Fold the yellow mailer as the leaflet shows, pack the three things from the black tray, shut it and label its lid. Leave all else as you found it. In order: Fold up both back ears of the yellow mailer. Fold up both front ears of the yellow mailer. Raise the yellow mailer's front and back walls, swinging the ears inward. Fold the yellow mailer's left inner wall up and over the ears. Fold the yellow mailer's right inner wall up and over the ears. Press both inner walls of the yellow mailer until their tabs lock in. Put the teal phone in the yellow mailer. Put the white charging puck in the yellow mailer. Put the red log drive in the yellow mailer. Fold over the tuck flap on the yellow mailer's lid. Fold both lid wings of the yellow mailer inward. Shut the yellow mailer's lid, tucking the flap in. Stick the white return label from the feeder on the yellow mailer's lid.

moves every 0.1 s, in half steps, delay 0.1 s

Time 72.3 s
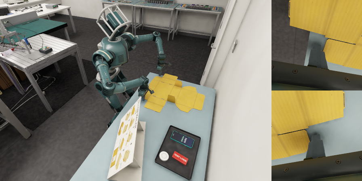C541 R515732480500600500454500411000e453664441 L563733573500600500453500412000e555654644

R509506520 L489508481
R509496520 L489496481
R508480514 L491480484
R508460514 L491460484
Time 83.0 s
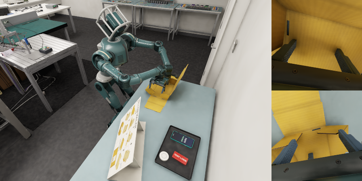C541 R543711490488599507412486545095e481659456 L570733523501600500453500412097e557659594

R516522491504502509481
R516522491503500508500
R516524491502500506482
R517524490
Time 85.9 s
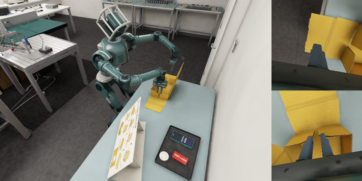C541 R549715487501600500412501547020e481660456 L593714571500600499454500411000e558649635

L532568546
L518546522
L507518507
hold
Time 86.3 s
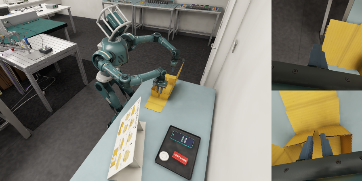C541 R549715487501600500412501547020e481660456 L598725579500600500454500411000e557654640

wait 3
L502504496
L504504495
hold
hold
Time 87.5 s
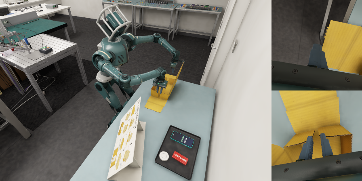C541 R549715487501600500412501547020e481660456 L598730579500600500454500411000e557657639

L495522486
L492504479
L493486483
L496470488
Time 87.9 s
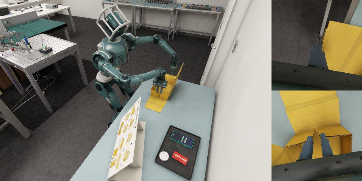C541 R550715486501600500412501547020e481660456 L597734577500600500454500411000e558658637

L493456483
L491450477
L486452470
L482456464
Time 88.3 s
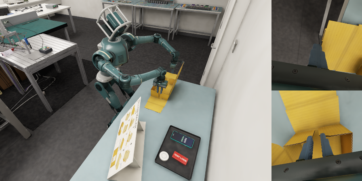C541 R550715486502600500412501547020e481660456 L596725574501600501454501411000e558654637

L479462456e505480479
L481472459e505480477
L498496494
L519520533
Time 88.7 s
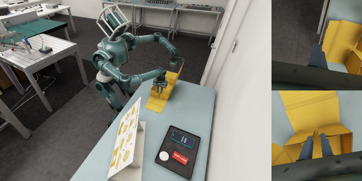C541 R550715486502600500412502547020e481660456 L592717567501600500454500411000e558651634

L529540551
L524550544
L518554529
L510550515
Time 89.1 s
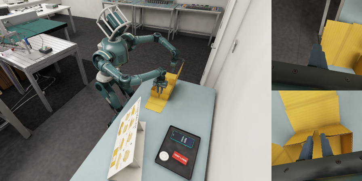C541 R550715486502600500412501547020e481660456 L597725577500600500454500411000e557655638

L505530504
L502512499
L502502499
hold
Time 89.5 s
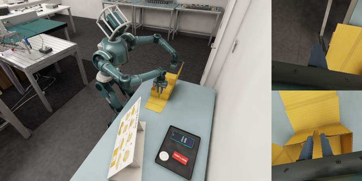C541 R550715486502600500412501547020e481660456 L598731578500600500454500411000e557657638

hold
hold
L492506486
L483506473500498500500
L482480468
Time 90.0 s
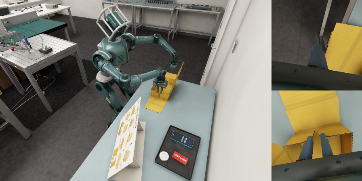C541 R550715486502600500412501547020e481660456 L597731576500600500454500411000e557657638

L488446472
L482424461
L476420453
L471424442
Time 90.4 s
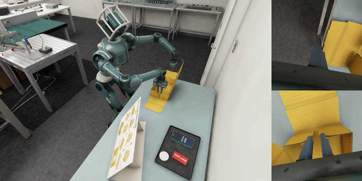C541 R550715486502600500412501547020e481660456 L592718568500600500454500411000e558651635

L467430433e505462459
L464442425
L461454420
L458472417501500502500
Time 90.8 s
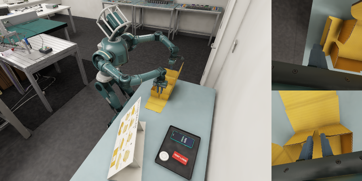C541 R550715486502600500412502547020e481660456 L586706556501600500454500411000e559646627

L456482411
L456496411
L462504422500500500510
L478512452
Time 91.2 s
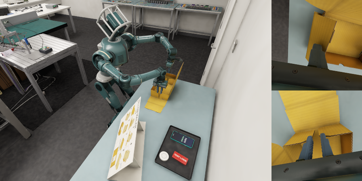C541 R550715486502600500412501547020e481660456 L575702536500600501454501411000e559644609

L496514483498500501527
L504518499
L503520498500500500526
L502522496
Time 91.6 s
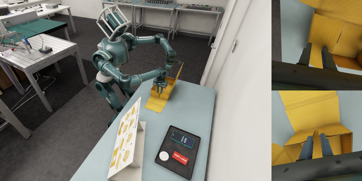C541 R550715486502600500412502547020e481660456 L575705534500600500454500411035e559645607

L503522498500500500522
L504524499
L504526499500500500514
L506528501500500500500
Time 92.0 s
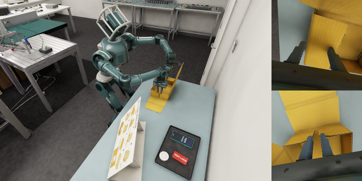C541 R550715486502600500412502547020e481660456 L575710534500600500454500411065e560648607

L504528499
L506532501
L507536500500500500495
L506538501
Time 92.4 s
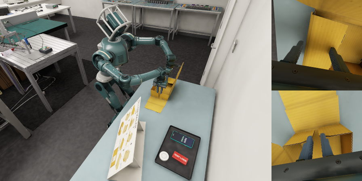C541 R550715486502600500412502547020e481660456 L575716534500600500454500411065e560651607

L506536501502500499488
L504534502
R499520498 L505534504500500500489e500508500
L506530508
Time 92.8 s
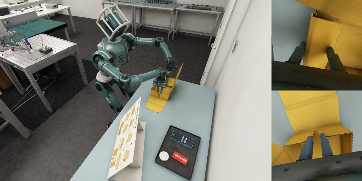C541 R550715486502600500412501547019e481660456 L576722535500600500454500411045e560653607

L507524510500500500479
L508520511
L508516511500500500490
L506508508500500500490
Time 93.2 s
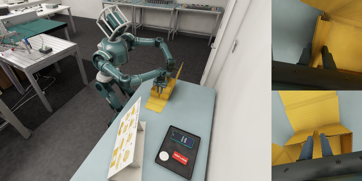C541 R550715486501600500412501547019e481660456 L577726537500600499454499411025e560655609

L505500507503500500475
L503492505
L501488502
L502490503
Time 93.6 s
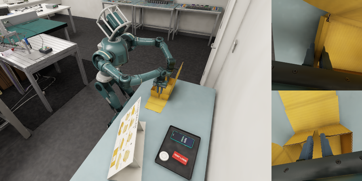C541 R550715486501600500412501547019e481660456 L578725538500600500454500411010e560654610

L504490502
hold
L503494500
hold
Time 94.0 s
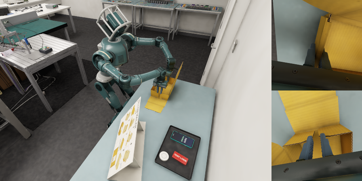C541 R550715486501600500411501547019e481660456 L578724538501600502454502411009e560653609

hold
R493490493498496501500 L503502498
R483464483498486501500 L503508498
R469458466500456500500 L502512499
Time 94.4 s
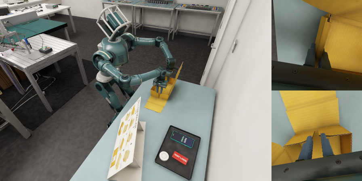C541 R548712485501600499410501543021e480659455 L579725538500600501454501411009e560654609

R455470446501428502479 L499512498497502500500
R454492428501412502500
R458508417500408500500 L500504500
R462520412500408500500 L500504500500500500500
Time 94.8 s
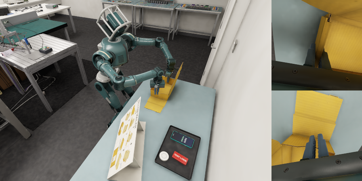C541 R539709471500600500401500486000e468657447 L578726538500600500453500412008e560655610

R467526408500408500500
R470532409500408500500
R471540415498410501500
R479556429498422501500
